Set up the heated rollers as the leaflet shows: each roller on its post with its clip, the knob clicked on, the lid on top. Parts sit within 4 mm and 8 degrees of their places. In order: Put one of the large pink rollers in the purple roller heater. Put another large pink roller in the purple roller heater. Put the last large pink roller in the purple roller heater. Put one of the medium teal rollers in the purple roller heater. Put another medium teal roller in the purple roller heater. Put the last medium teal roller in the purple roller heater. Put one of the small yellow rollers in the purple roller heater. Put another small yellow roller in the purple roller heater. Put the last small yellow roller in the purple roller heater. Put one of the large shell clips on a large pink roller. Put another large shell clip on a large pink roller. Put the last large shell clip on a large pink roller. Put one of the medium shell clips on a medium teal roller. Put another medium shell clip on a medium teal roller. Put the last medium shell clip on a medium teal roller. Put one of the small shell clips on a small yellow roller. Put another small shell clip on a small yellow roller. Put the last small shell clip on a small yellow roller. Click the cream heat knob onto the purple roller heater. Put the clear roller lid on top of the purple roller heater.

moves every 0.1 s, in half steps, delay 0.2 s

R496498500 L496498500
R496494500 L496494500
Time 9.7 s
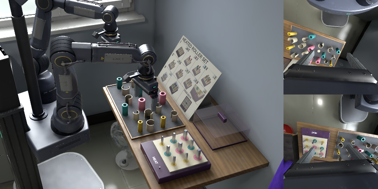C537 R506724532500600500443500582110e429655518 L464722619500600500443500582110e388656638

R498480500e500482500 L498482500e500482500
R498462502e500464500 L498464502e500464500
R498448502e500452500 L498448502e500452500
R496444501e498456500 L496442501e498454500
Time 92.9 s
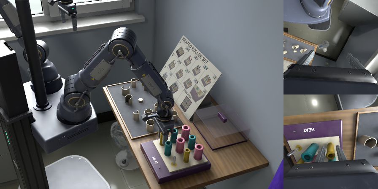C537 R527772525500600500465500594036e483648523 L406700663500600500438500578110e332642637

R496428511
R493442539500494500500
R489462569500492500500
R485484593500488500500
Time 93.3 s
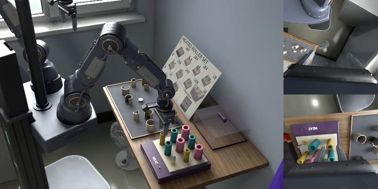C537 R526758527501600500464500593036e474642522 L406700663500600500438500578110e332642637

R482496607500486500500
R482504609500486502500
R481506612500486500500
R481506612500486500500
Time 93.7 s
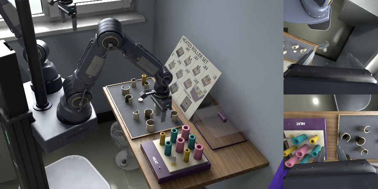C537 R524755546501600500456500590036e472640525 L406700663500600500438500578110e332642637

R482504610502484500500
R482504610502484500500
R481506612502484500500
R482506610500486500500
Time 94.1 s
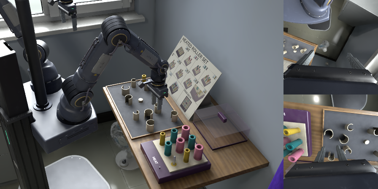C537 R520756569500600500447500585036e476642533 L406700663500600500438500578110e332642637

R482506610500486500500
R482504610500486500500
R482504610502486500500
R481504612502486500500
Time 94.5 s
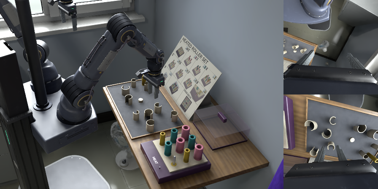C537 R517758592500600499438500579036e481645546 L406700663500600500438500578110e332642637

R482506610502486500500
R482506609500484498500
R482506609500484498503e512536569
R482504609502486500500e510540569
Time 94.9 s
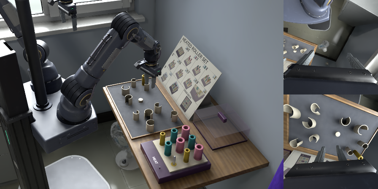C537 R513759615500600500431500572036e484650560 L406700663500600500438500578110e332642637

R484506609502486500500e505546572
R482508610500486500500
R483512605500486500500
R486522587502488498500
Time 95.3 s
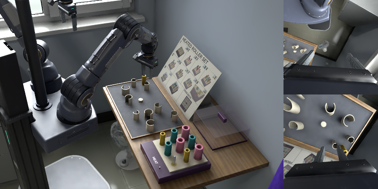C537 R510761638500600500423500564039e485658575 L406700663500600500438500578110e332642637

R490534563502490498500
R494530533
R497522514
R500508502
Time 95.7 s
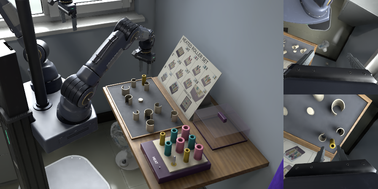C537 R507766655500600500419500558039e484669588 L405700663500600500438500578110e332642637

hold
hold
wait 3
R501498496
hold
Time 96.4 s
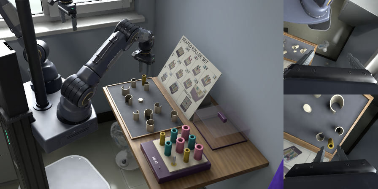C537 R507768656500600500419500558039e484671591 L405700663500600500438500578110e332642637

hold
hold
R498522498
R499546496
R499562496
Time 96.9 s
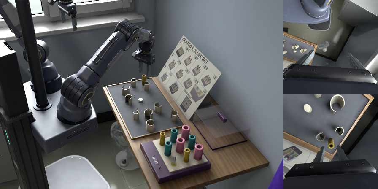C537 R507768655500600500419500558039e484671590 L405700663500600500438500578110e332642637

R498558498
R498542498
R500522498500500500476
R500506498
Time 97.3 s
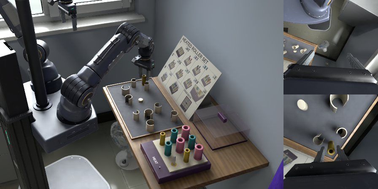C537 R507779655500600500418500558039e486676593 L406700663500600500438500578110e332642637

R498504498
hold
hold
R500498498
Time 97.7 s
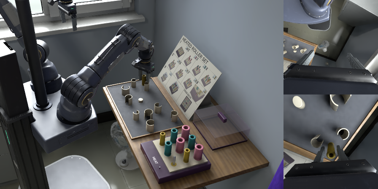C537 R507782655500600500419500558036e486678594 L405700663500600500438500578110e332642637

hold
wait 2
R498468498
R498438498
R501410494
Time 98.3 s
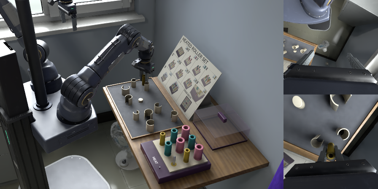C537 R507782655500600500419500558024e486678594 L405700663500600500438500578110e332642637

R503404482500502500500
R508408455500504500500
R512424425500508500500
R519448400500510502500
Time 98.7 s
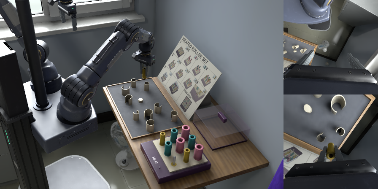C537 R507767654500600500419500558024e484669589 L405700663500600500438500578110e332642637

R520466390500512502500
R521480384500512500500
R521486384500512500500
R522490382498512500500
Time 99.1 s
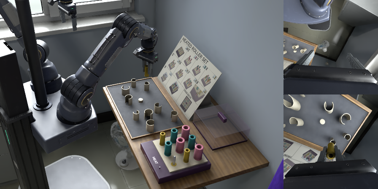C537 R511755636500600501423500564024e484656573 L405700663500600500438500578110e332642637

R522492380498514502500
R520494382500512500500
R522494380500512500500
R522494382500512500500
